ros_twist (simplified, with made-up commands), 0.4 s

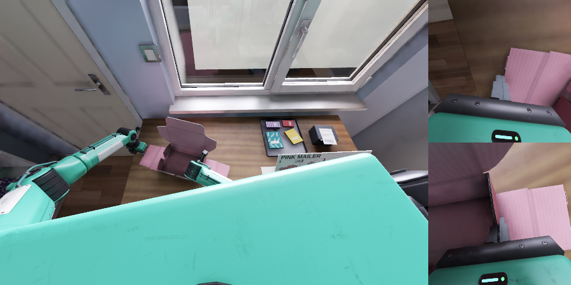R 435 -12 18, 36 -19 -91, -47 -88 0, 2. L 611 334 14, 0 1 -100, -48 -88 0, 0. Base. Head -12 60. Camera 117 -12 865, 49 -11 -87, -21 -98 0

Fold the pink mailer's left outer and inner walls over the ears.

right_twist: {linear: {x: 0.000, y: 0.000, z: 0.000}, angular: {x: 0.00, y: 0.00, z: 0.00}}
right_gripper: {position: 0.000}
left_twist: {linear: {x: -0.008, y: -0.014, z: 0.064}, angular: {x: -0.14, y: 0.08, z: -0.01}}
left_gripper: {position: 0.000}
cmd_vel: {linear: {x: 0.000, y: 0.000}, angular: {z: 0.000}}
head: {pan: 0.00, tilt: 0.00}
